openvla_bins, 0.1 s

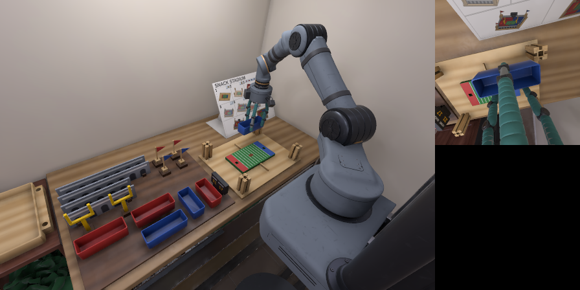R 179 -104 1069, -7 78 63, 36 -57 74, 72. Base. Camera 719, 6 -77 -63

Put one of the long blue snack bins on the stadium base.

128 135 134 129 129 128 136 128 128 128
